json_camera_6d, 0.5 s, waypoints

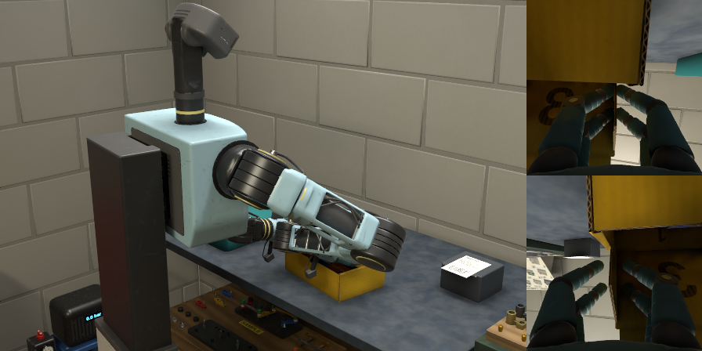R 234 195 1685, 79 22 57, -51 -29 81, 24, tips 19 -21 131, 19 19 131, -19 20 131, -19 -19 131. L 118 155 1858, 80 6 60, -57 -21 79, 0, tips 19 8 130, 19 -5 130, -19 -6 131, -19 8 130. Base. Camera 1669, -1 -95 -30
{"right": {"position": [0.234, 0.195, 1.685], "rotation": [-0.341, 0.933, 0.116, -0.507, -0.287, 0.813], "gripper": 0.024, "thumb": [0.019, -0.021, 0.131], "index": [0.019, 0.019, 0.131], "middle": [-0.019, 0.020, 0.131], "ring": [-0.019, -0.019, 0.131]}, "left": {"position": [0.118, 0.155, 1.858], "rotation": [-0.171, 0.976, 0.131, -0.574, -0.207, 0.792], "gripper": 0.000, "thumb": [0.019, 0.008, 0.130], "index": [0.019, -0.005, 0.130], "middle": [-0.019, -0.006, 0.131], "ring": [-0.019, 0.008, 0.130]}, "base": [0.000, 0.000, 0.000]}

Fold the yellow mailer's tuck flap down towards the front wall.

{"right": {"position": [0.225, 0.192, 1.678], "rotation": [-0.341, 0.933, 0.116, -0.507, -0.287, 0.813], "gripper": 0.024, "thumb": [0.019, -0.020, 0.131], "index": [0.019, 0.020, 0.131], "middle": [-0.019, 0.020, 0.131], "ring": [-0.019, -0.019, 0.131]}, "left": {"position": [0.118, 0.155, 1.857], "rotation": [-0.171, 0.977, 0.130, -0.574, -0.206, 0.792], "gripper": 0.000, "thumb": [0.019, -0.005, 0.124], "index": [0.019, 0.014, 0.119], "middle": [-0.019, 0.014, 0.120], "ring": [-0.019, -0.011, 0.119]}, "base": [0.000, 0.000, 0.000]}
